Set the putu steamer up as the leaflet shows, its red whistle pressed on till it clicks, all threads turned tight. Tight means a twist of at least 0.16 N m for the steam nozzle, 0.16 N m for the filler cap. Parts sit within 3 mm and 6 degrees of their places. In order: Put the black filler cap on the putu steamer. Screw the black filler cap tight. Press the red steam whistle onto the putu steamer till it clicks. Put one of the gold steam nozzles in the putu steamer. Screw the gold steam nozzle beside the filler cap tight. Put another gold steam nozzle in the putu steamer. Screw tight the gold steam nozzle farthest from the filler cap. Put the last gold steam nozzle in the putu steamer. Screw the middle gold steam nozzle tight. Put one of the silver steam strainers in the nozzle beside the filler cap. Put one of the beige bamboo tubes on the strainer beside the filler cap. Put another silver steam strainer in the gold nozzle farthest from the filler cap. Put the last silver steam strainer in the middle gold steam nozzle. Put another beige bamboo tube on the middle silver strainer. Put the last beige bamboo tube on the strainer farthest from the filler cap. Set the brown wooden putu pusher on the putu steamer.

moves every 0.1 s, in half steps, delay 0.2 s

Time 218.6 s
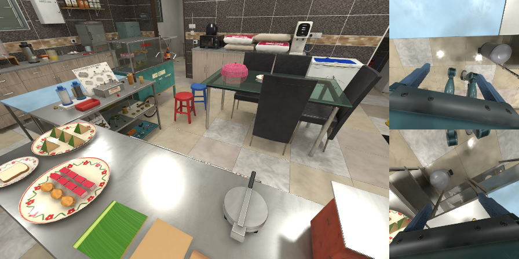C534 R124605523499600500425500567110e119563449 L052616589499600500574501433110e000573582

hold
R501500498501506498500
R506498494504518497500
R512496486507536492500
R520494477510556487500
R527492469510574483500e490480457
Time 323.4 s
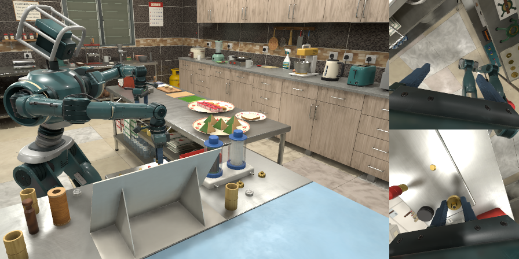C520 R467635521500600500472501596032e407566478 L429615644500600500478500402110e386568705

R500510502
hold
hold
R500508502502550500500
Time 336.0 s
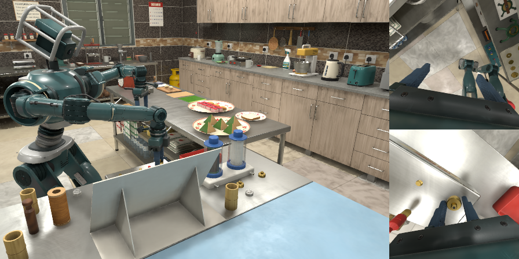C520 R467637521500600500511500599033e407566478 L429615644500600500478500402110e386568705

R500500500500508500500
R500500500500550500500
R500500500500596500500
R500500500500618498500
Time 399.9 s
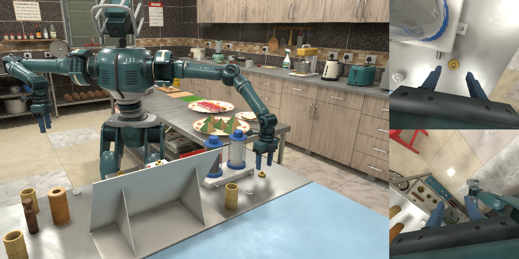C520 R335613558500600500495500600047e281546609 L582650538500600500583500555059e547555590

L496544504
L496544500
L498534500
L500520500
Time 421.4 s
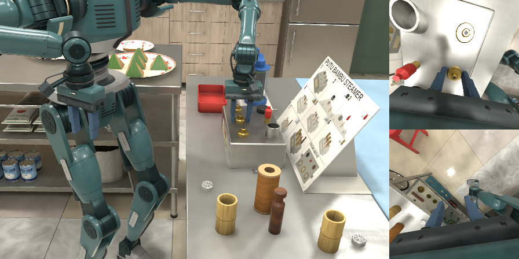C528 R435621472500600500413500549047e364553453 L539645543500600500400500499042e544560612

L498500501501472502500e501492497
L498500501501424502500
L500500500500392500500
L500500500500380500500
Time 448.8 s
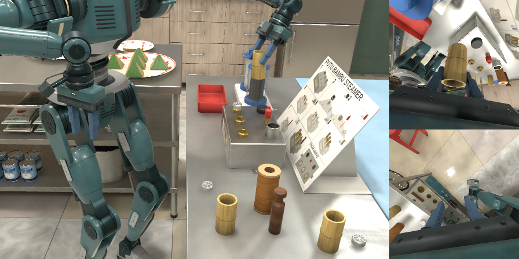C528 R435621472500600500413500549047e364554453 L547611582449583476542500409047e532553656

L406570532500542500500
L428554525500532500500
L456534516500522500500
L479516508
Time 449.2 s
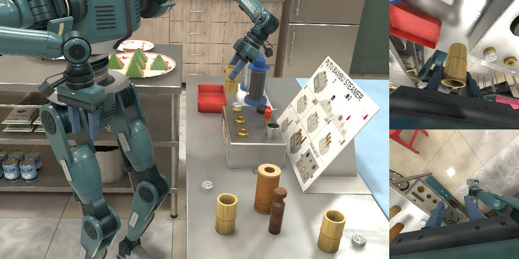C528 R435621472500600500413500549047e364554453 L526627589444583493511500401047e530557658

hold
L500500500501500502500
L500500500
L500500500500500500500
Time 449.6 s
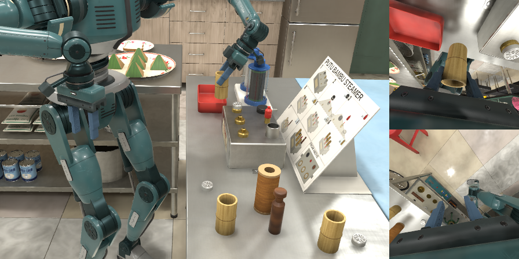C528 R435621472500600500413500549047e364554453 L522630591444583497504500400047e531557658

L500500500 B500498503
B500495509
B501491517
B502487524
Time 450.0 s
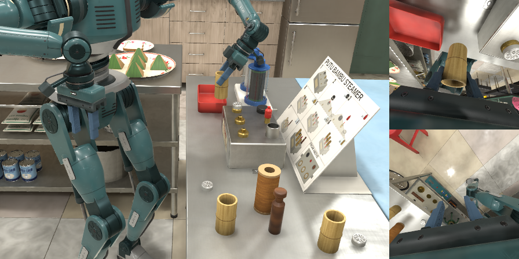C528 R436621471500600500413500548047e364554452 L522630591444583497505500400047e529557659

B502484531
B503480537
B503477543
B504474549
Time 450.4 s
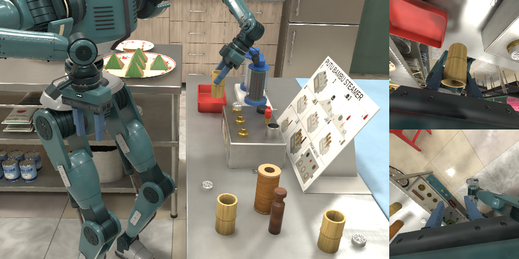C528 R441621468500600500409500542047e372554442 L518630593444583493513500401047e518557662

B504472555
B505469559
B505466563
B506465566
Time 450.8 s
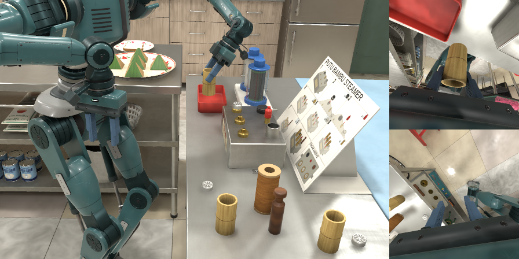C528 R452621462500600500404500527047e389554425 L509630598446583484527500404047e498557665

B506463570
B506462572
B506462574
B507462574
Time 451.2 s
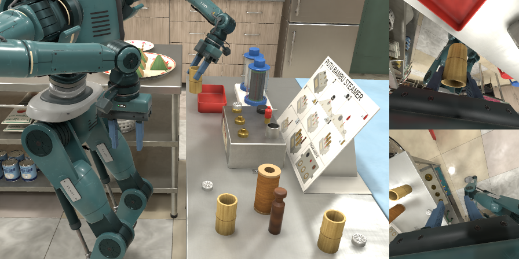C528 R467621456500600500400500508047e414554407 L496630601450583474546500411047e471557665

B507461574
B507461574
B506462572
B506463570
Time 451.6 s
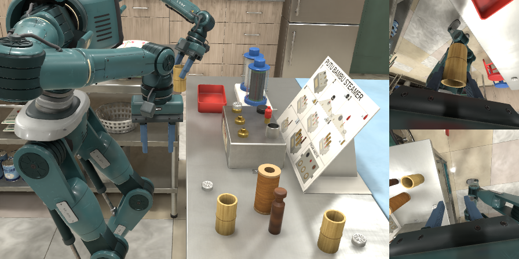C528 R486621454500600500401500485047e444554395 L482630601457583463565500424047e444557659

B506465568
B505467564
B504469559
B504471555
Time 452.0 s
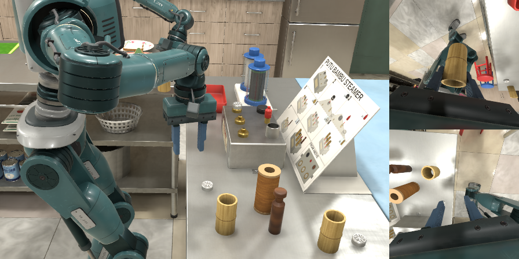C528 R503621456500600500406500465047e473554389 L469630599466583455579500439047e420557648

B504473550
B504476544
B503480538
B502484532
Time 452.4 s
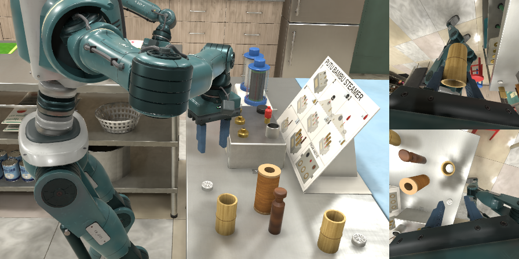C528 R515621459500600500413500451047e496554389 L459630595473583450588500452047e404557636

B501487525
B501491517
B501495510
hold
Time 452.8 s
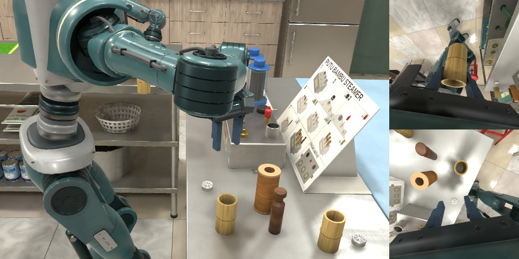C528 R522621462500600500418500443047e507554390 L454630593478583448592500460047e396557629

hold
hold
hold
R518500498500496500511
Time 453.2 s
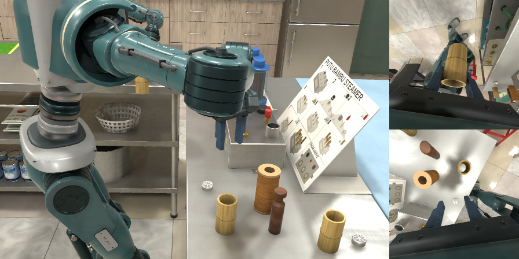C528 R523621463500600500418500442047e508554390 L453630593478583448592500461047e396557629

R538500497499492498500
R572500494496486498500
R603500494495480496500
R621500492495476496500
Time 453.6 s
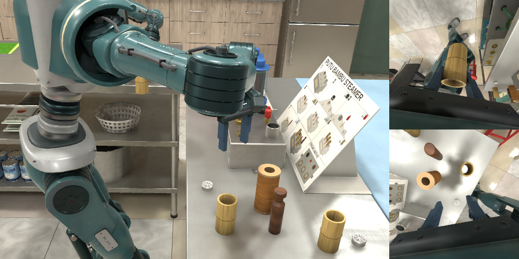C528 R528621462501600499421500439058e510553392 L453630592478583448592500461047e396557629

R627500490494476494500
R629500491495474492500e538480545
R628506489496474493500
R622522476495472492500
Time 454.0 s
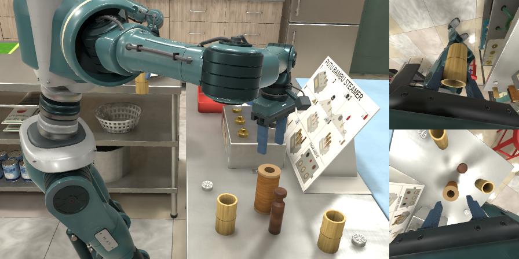C528 R554621461504600496432499427058e518550400 L453630592478583448592500461047e396557629

R609546463495472492500
R593570448495472492500
R575586440496474493500
R566594436497474492500
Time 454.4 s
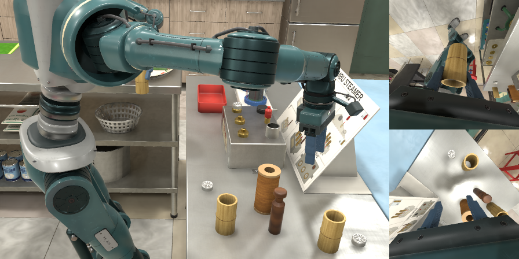C528 R579627455509599494448500415058e524552407 L453630592478583448592500461047e396557629

R564592437497474492500
R563588438496474490500
R557582444497476492500
R541562457498482494500
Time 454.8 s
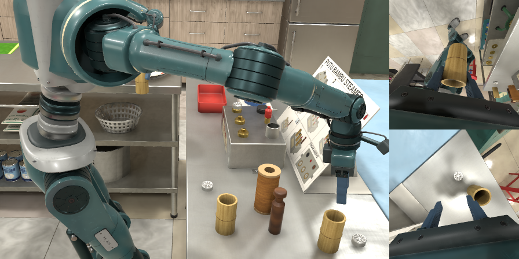C528 R593647442515599494465500406058e527561412 L453630592478583448592500461047e396557629

R527540471500490496500
R513518487498494497500
R505506497499498498500
hold
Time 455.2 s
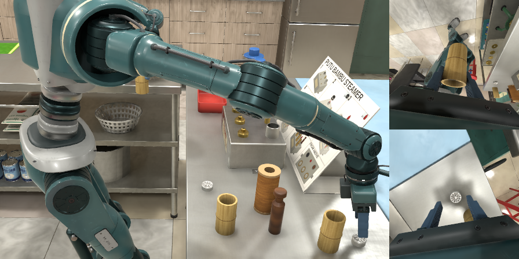C528 R601658434519598496476500403058e529567417 L453630592478583448592500461047e396557629

hold
R497518499
R496536498
R499542498
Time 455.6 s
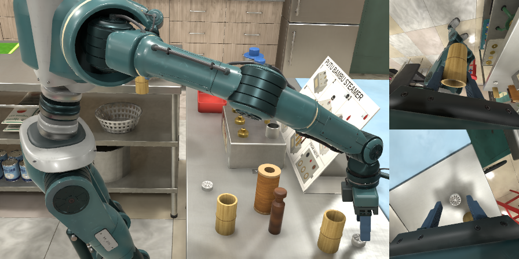C528 R601659434519598495476500403058e529568417 L453630592478583448592500461047e396557629

R500536500
R500520500
R497514499500500500460
hold
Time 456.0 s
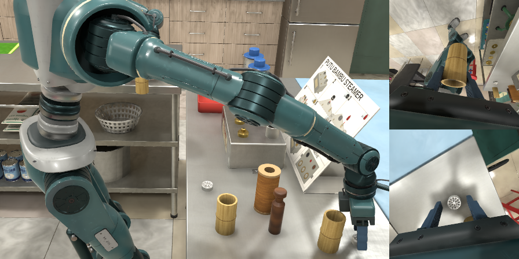C528 R601666434519598496476500403058e529572420 L453630593478583448592500461047e396557629

hold
hold
hold
hold
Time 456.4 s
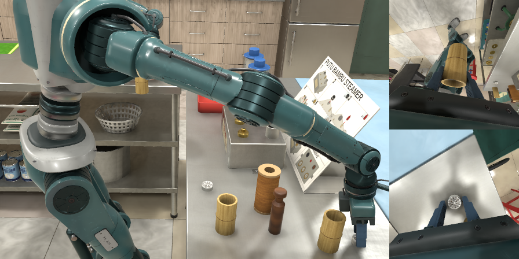C528 R601666434518598496476500403032e529573420 L453630593478583448592500461047e396557629

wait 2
R502496499
R498478504e498472485
R482450524
R462432548
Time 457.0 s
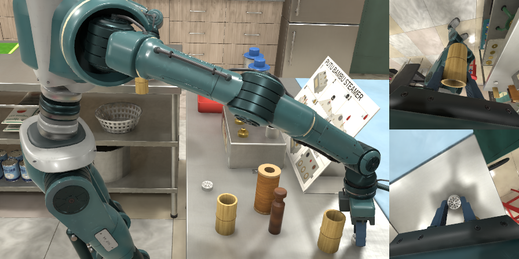C528 R601665434518598495476500403031e529570419 L453630592478583448592500461047e396557629

R444430569
R436436581
R434438585
R433438588e492476488
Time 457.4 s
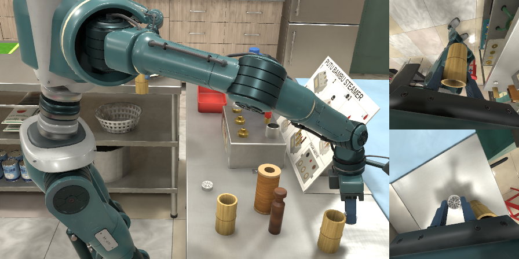C528 R592651446520598495476500403031e527559412 L453630592478583448592500461047e396557629

R431440589
R430446590
R427458594501500502500
R425474598
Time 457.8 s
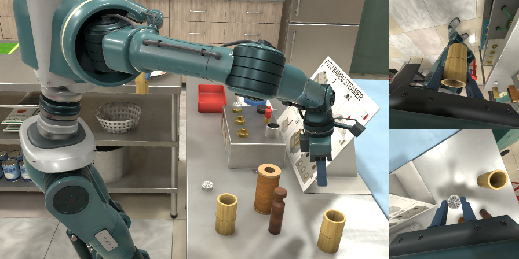C528 R577638464520598495476500403031e526554411 L453630592478583448592500461047e396558629

R423488599e526486555
R422496600
R422500600
R422502600
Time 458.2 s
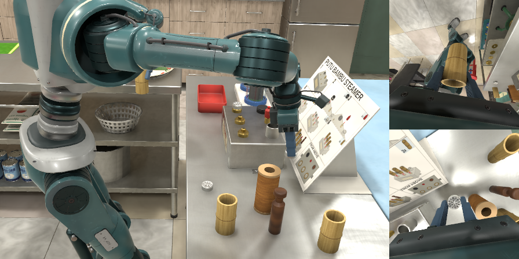C528 R561634484519598495476500403031e531552422 L453630592478583448592500461047e396558629

R423500599
R423500599e517498601
R426500595
R434500585
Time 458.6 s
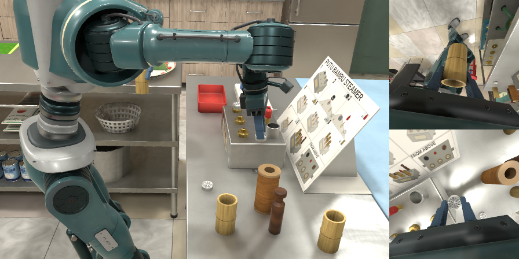C528 R544633505519598495476500403031e536552441 L453630592478583448592500461047e396557629

R451500565
R469500541
R484500520
R496500505502500499500
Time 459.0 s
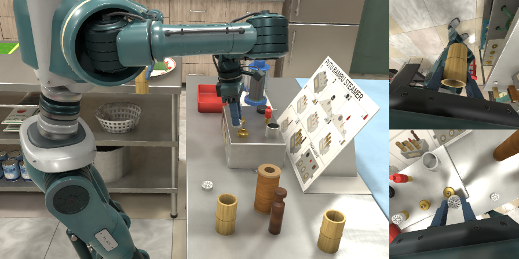C528 R532633521519598495476499403031e536553456 L453630593478583448592500461047e396557629

R500500500
hold
R504500500
R518502495
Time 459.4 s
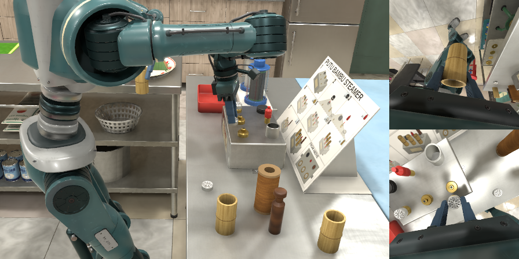C528 R531634523519598495476500403031e536553457 L453630592478583448592500461047e396557629

R532504491
R538508490
R535512492
R521516496
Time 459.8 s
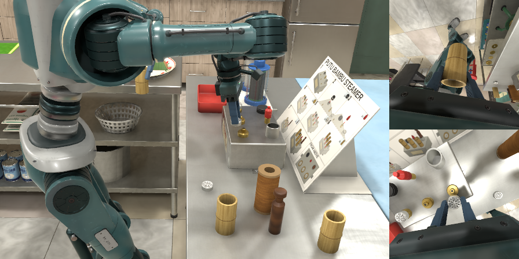C528 R535634522519598495476500403031e537554454 L453630592478583448592500461047e396557629

R507520500
R500524500
R499524498
R500514500
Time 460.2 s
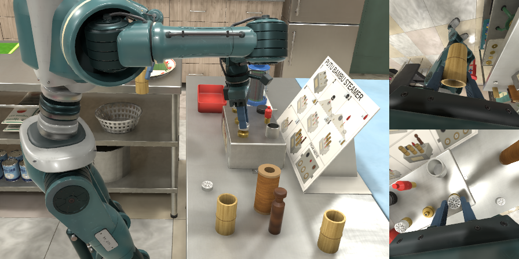C528 R539638521519598495476500403031e537556454 L453630592478583448592500461047e396557629

R500510500
hold
hold
R500510500501500502515
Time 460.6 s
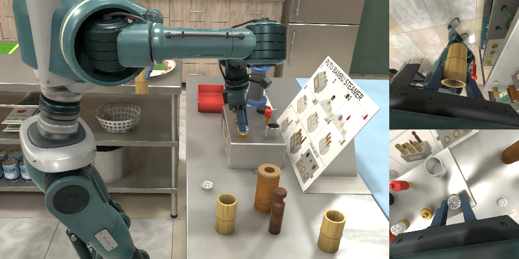C528 R539639521520598495476500403031e537557455 L453630592478583448592500461047e396557629

hold
hold
R500502500
hold
hold
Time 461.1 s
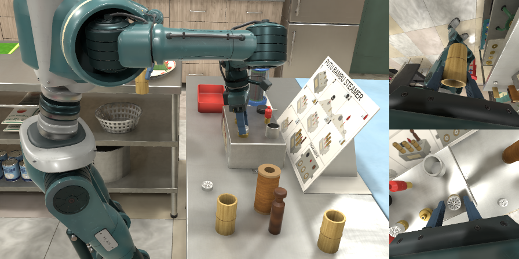C528 R539641521519598496476500403046e537558455 L453630592478583448592500461047e396557629

R500492500e499488503
R497478499
R480470491500500500512
R449470476500500504500
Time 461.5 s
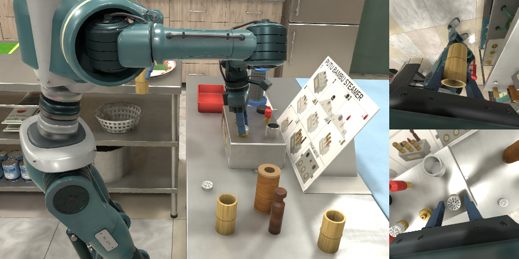C528 R539640521519598496476500403046e537555454 L453630592478583448592500461047e396557629

R419480462501500509500
R400492452502500511500
R404510443502500511500e500502462
R417532430503500512500
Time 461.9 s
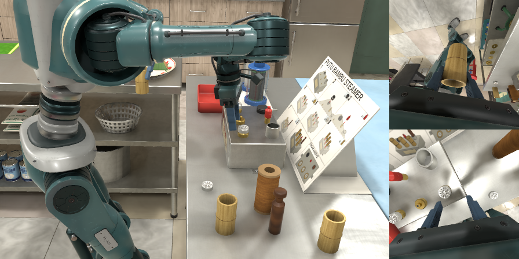C528 R526634515515599496476500403058e537554448 L453630592478583448592500461047e396557629

R443554422501500513500
R473574417501500513500
R494582421502500511500
R502580425502500511500e481532429
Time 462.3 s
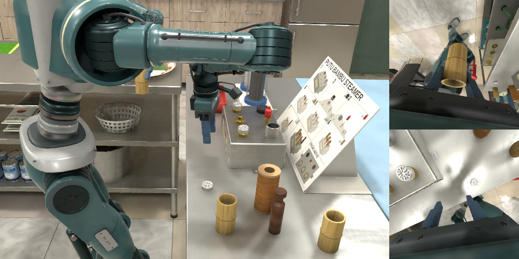C528 R511642500507600498476500403058e535559435 L453630592478583448592500461047e396557629

R504562440503500508500e481524444
R503542460500500504500e483528454
R500524478e487526473
R501510490
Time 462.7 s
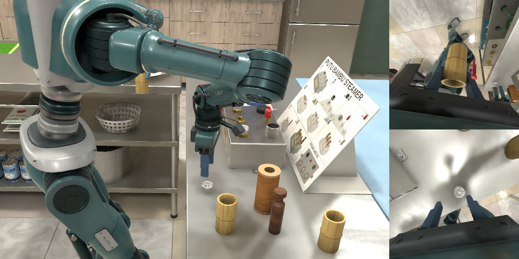C528 R512657486501600500476500403058e531566423 L453630592478583448592500461047e396557629

R502502499500500500500
R500500500
hold
R500508500
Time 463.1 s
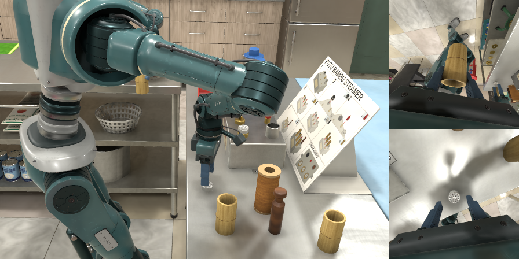C528 R512659484500600500476500403058e530568421 L453630592478583448592500461047e396557629

R502526499
R500538500
R500540500
R500528500
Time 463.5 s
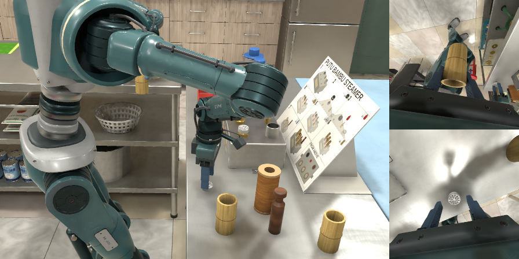C528 R512664484500600500476500403058e531570422 L453630592478583448592500461047e396557629

R500514500
hold
hold
R500500500500500500460
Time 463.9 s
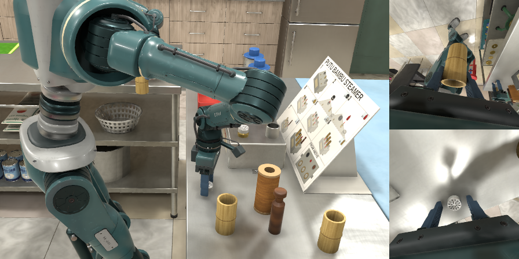C528 R512668484500600500476500403058e530573423 L453630592478583448592500461047e396557629

hold
hold
hold
hold
hold
